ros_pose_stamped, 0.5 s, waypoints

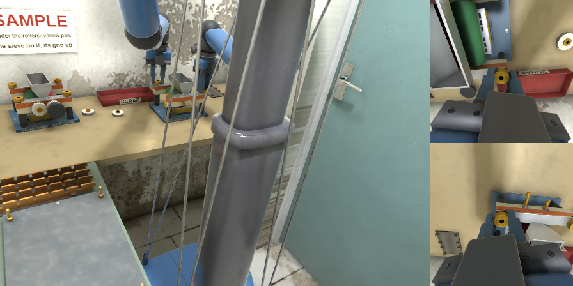R 425 -203 120, 0 0 -100, -29 96 0, 27. L 550 -59 119, 0 0 -100, 27 96 1, 26. Base. Camera -563 411 572, 70 -50 -51, -52 -85 12
right_pose: {position: {x: 0.4249, y: -0.2029, z: 0.1195}, orientation: {x: -0.147, y: 0.989, z: 0.001, w: 0.001}}
right_gripper: {position: 0.0267}
left_pose: {position: {x: 0.5497, y: -0.0592, z: 0.1195}, orientation: {x: 0.136, y: 0.991, z: 0.003, w: 0.000}}
left_gripper: {position: 0.0261}
base: {forward: 0.0000, left: 0.0000, turn_left: 0.000}

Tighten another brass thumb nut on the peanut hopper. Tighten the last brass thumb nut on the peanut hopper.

right_pose: {position: {x: 0.4245, y: -0.2033, z: 0.1195}, orientation: {x: -0.138, y: 0.990, z: 0.001, w: 0.000}}
right_gripper: {position: 0.0367}
left_pose: {position: {x: 0.5500, y: -0.0599, z: 0.1194}, orientation: {x: 0.145, y: 0.989, z: 0.003, w: 0.000}}
left_gripper: {position: 0.0371}
